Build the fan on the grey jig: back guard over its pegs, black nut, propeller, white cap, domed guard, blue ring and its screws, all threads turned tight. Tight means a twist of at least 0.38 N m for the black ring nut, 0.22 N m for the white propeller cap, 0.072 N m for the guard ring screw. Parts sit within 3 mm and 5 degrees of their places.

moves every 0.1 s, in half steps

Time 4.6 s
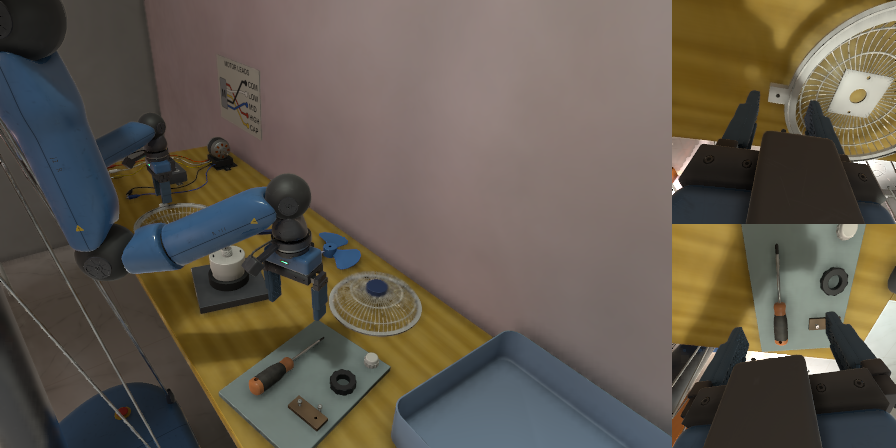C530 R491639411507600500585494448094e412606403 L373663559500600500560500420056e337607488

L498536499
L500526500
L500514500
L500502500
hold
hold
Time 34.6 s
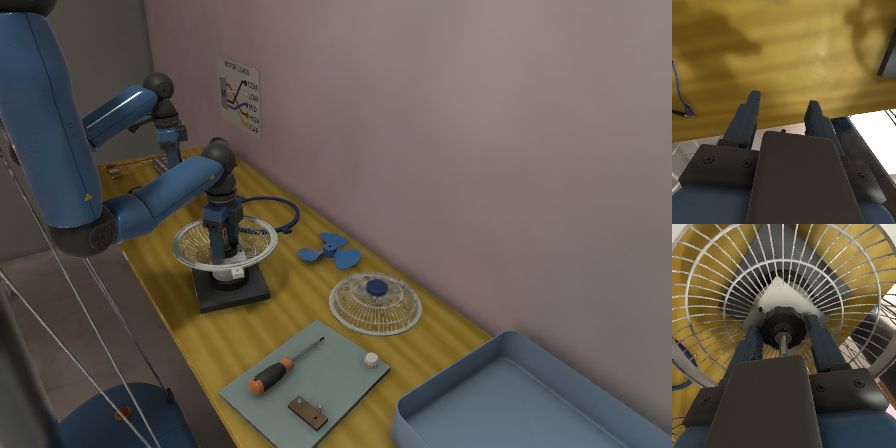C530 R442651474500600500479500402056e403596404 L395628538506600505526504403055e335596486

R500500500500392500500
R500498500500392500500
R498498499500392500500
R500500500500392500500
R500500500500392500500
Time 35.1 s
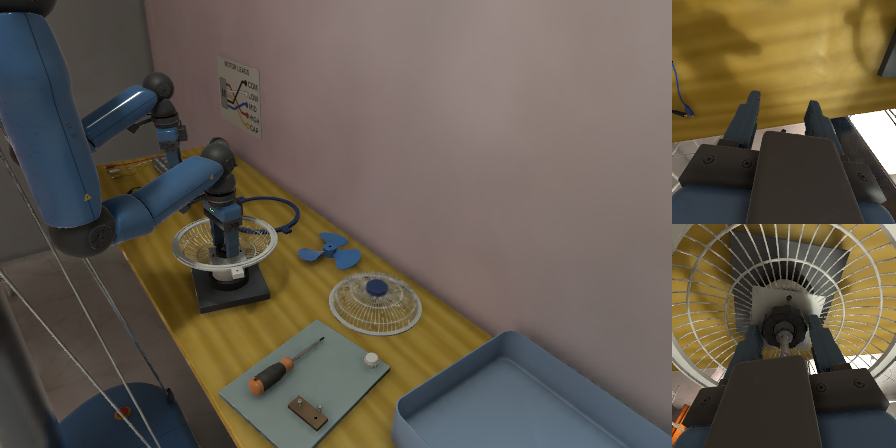C530 R442651474500600500574500433056e403596404 L395628538506600505526504403055e335596486

R500500500500392500500
R500500500500390500500
R500500500500392500500
R500498500500392500500
R500498500500390500500
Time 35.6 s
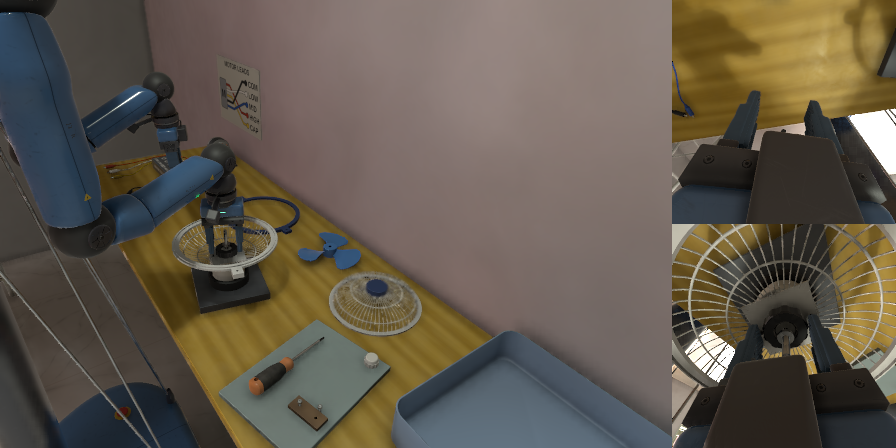C530 R442651474500600500595500531056e403596404 L395628538506600505526504403055e335596486

R500500500500392500500
R500500500498392499500
R500500500500392500500
R500500500500392500500
R498500499500392500500
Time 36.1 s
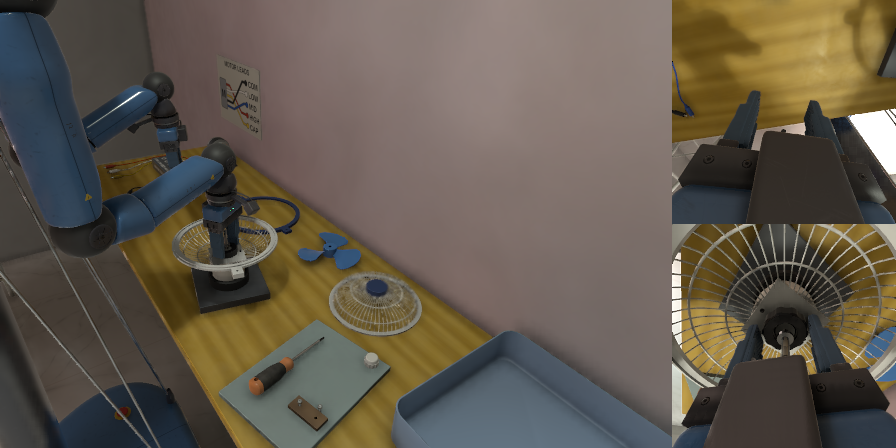C530 R442651474500600500521500598056e403596404 L395628538506600505526504403055e335596486

R498500499500392500500
R500498500500392500500
R500498500500392500500
R500500500500394500500
R500500500500428500500
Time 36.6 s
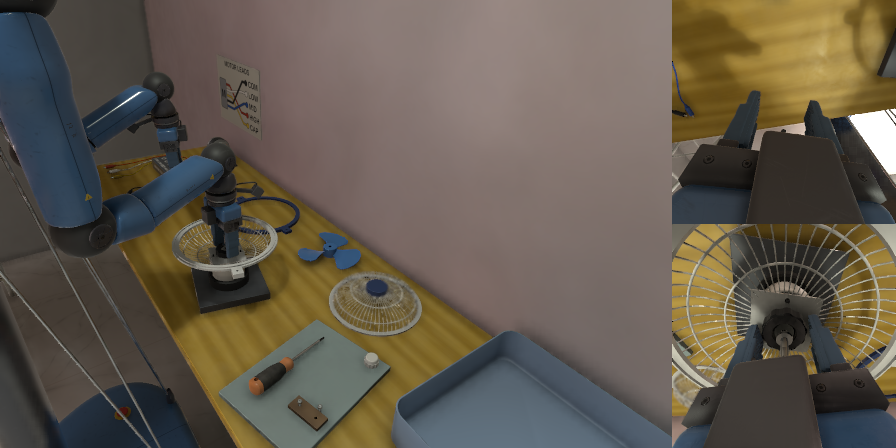C530 R442651474500600500429500571056e403596404 L395628538506600505526504403055e335596486

R500500500500472500500
hold
hold
R500500500500502500488
hold
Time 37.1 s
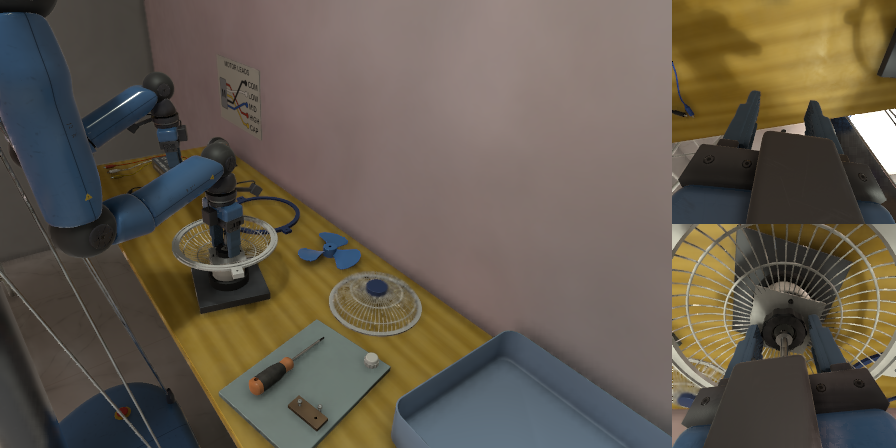C530 R442651474500600500426500567056e403596405 L395628538506600505526504403055e335596486

hold
hold
hold
hold
R498498499500516500500
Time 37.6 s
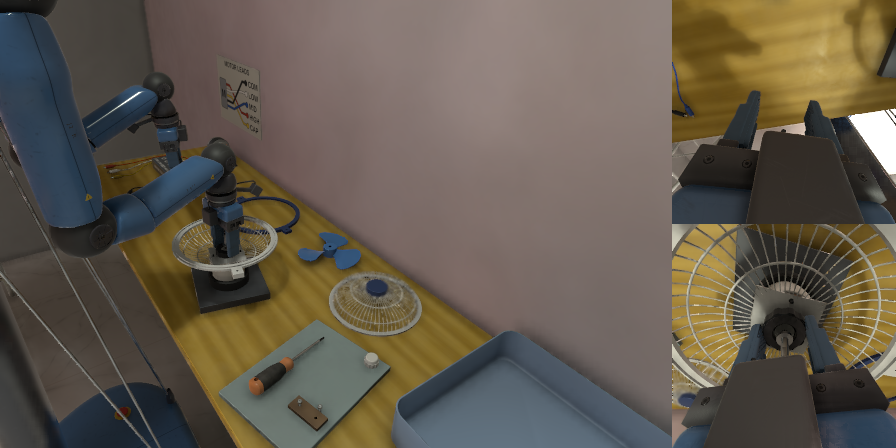C530 R442651474500600500427500568049e403596405 L395628538505600505526504403055e335596486

R498498499500560500495
R498498499500596500500
R498498499500606500500
R498498499500608500500
R498498499500610500500
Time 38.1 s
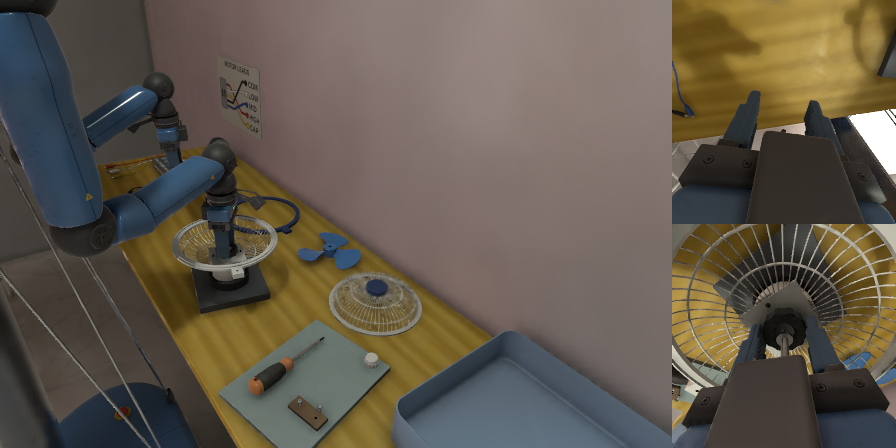C530 R442651474500600500510500600049e403596405 L395628539505600505526504403055e335596486

R498498499500608500500
R499498497500608500500
R499498497500608500500
R499498497500608500500
R499498497500610500500
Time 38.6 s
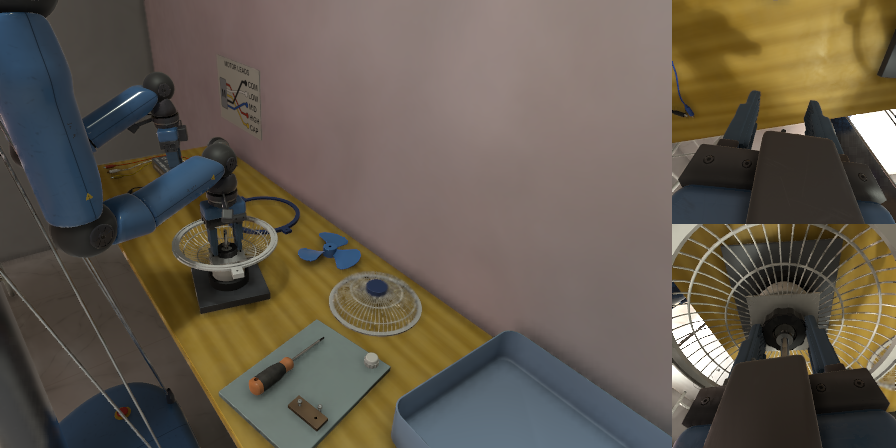C530 R443651474499600500591500542049e403596405 L395628539505600505526504403055e335596486

R498498496498610499500
R498498496498608499500
R498498496500608500500
R498496496498608499500
R498496496498608499500
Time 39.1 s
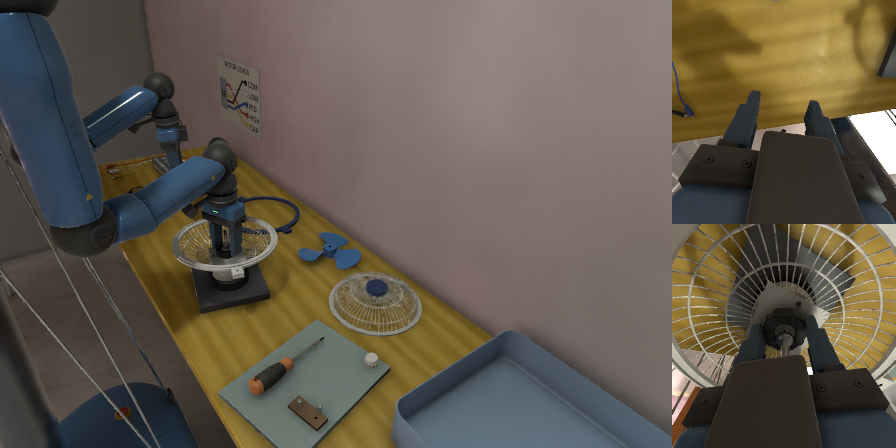C530 R443651474500600500581500442049e403596405 L395628539505600505526504403055e335596486

R496496495500608500500
R495496497500610500500
R495496497500610500500
R495496497499608502500
R495496497499608502500
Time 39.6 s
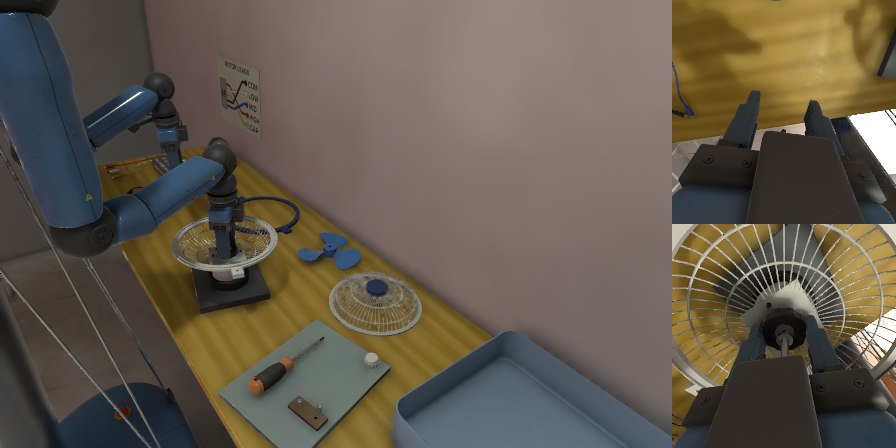C530 R443651474500600500490500400049e403596404 L395628539505600505526504403055e335596486

R495496497499608502500
R496496500499608502500
R496496500499608502500
R496496500500608500500
R496496500500610500500
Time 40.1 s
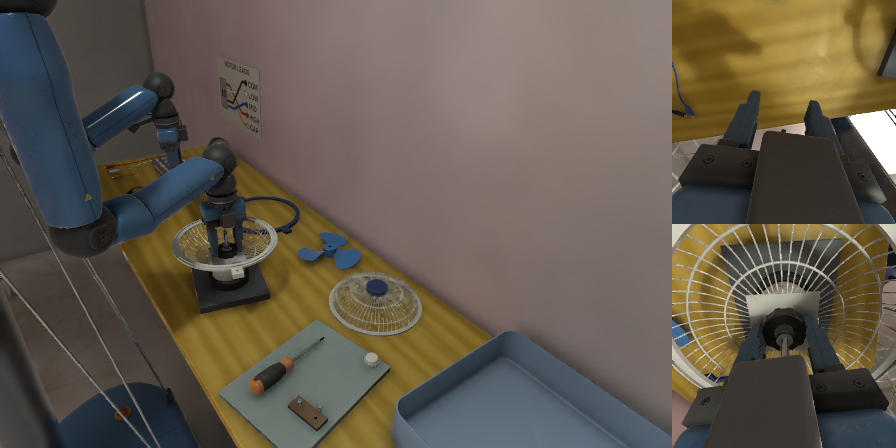C530 R443651474500600500409500458049e403596404 L395628538505600505526504403055e335596486

R496496500500610500500
R497496501500608500500
R497496501500590500500
R497494501500548500500
hold
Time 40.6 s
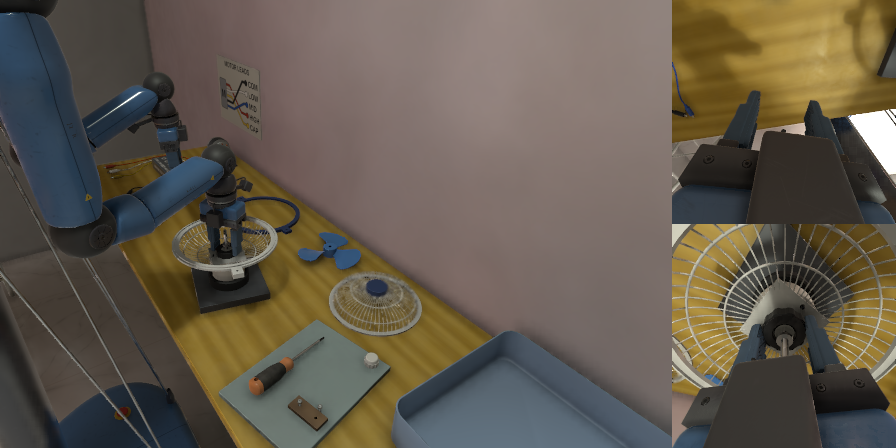C530 R443651474500600500405500531049e403596404 L395628538505600505526504403055e335596486

hold
R497494501500500500500
hold
hold
R497494501500500500510
R497494501500500500507
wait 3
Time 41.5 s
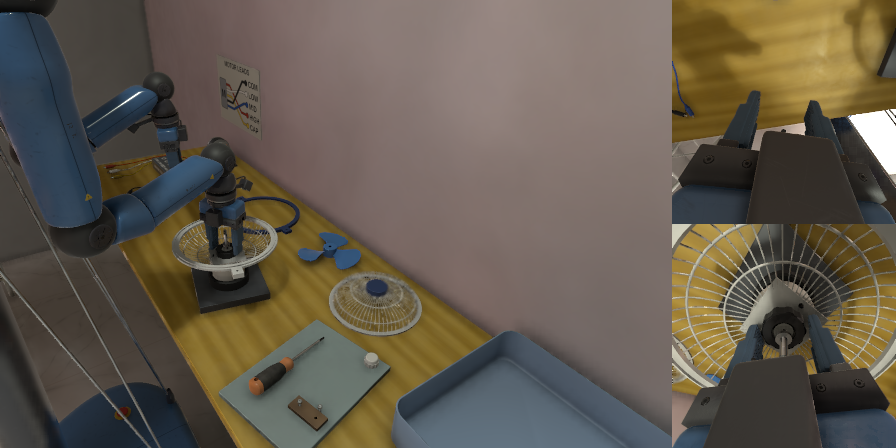C530 R442650474500600500405500531056e403596404 L395628538506600505526504403055e335596486

hold
R501500498500484500500
R503502499500444500500
R500500500500414500500
R500500500500404500500
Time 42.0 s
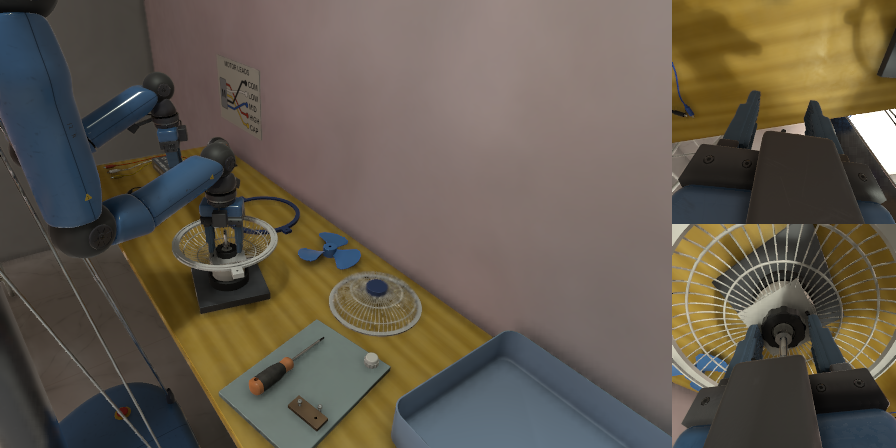C530 R442651474500600500401500484056e403596404 L395628538505600505526504403055e335596486

R498500499499402502500
R500500500499402502500
R500498500500402500500
R500498500500402500500
R500500500500402500500
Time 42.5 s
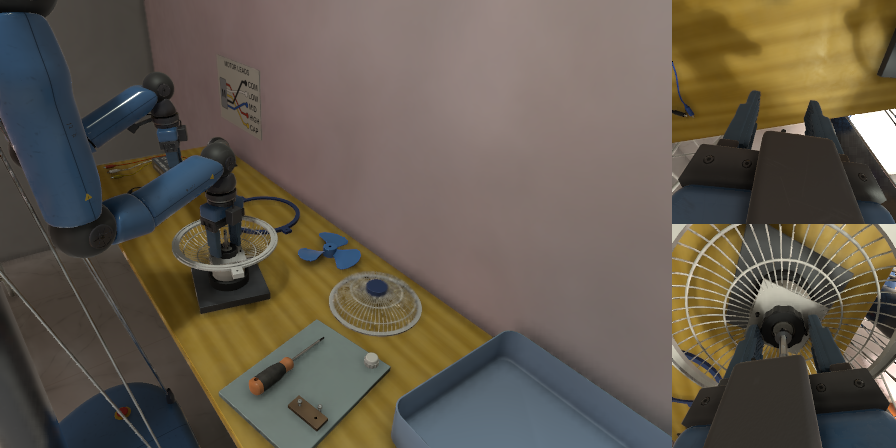C530 R442651474500600500455500411056e403596404 L395628538506600505526504403055e335596486

R500500500500404500500
R498500499500402500500
R500500500500402500500
R500500500500402500500
R500498500500402500500
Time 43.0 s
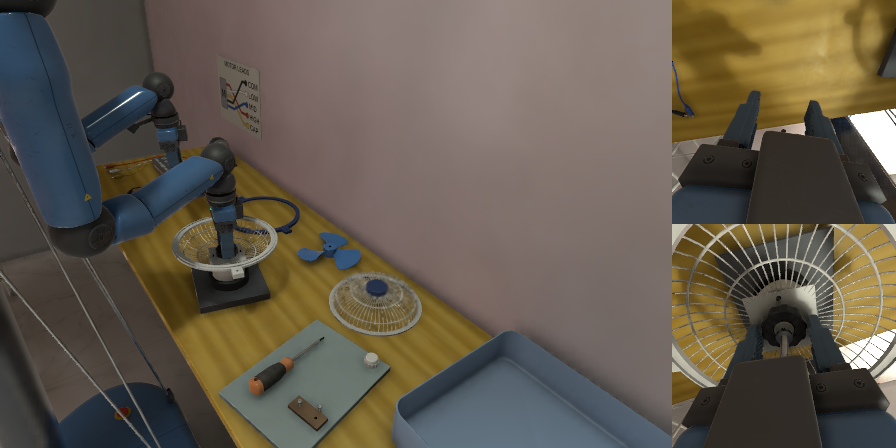C530 R442651474500600500546500411056e403596404 L395628538506600505526504403055e335596486

R500498500500418500500
R500500500499456502500
hold
R500500500500500500500
hold
R500498500500500500460
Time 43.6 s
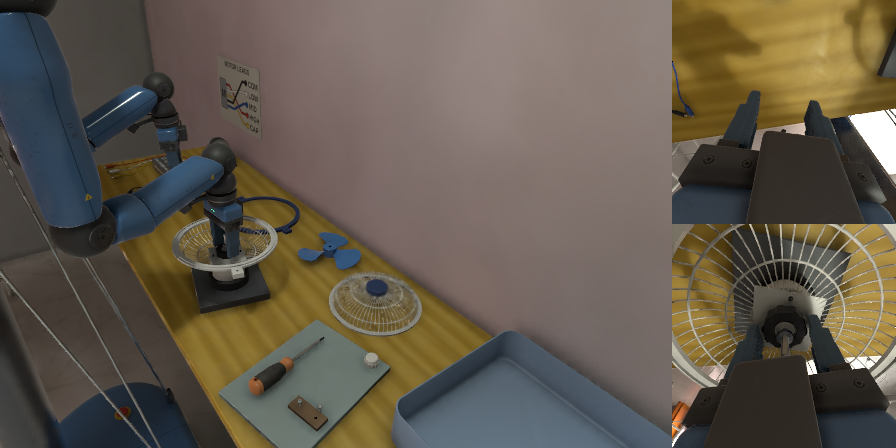C530 R442651474500600500569500428056e403596404 L395628538506600505526504403055e335596486

R500498500500500500460
R500500500500500500460
hold
R498500499500500500490
R498500499500500500490
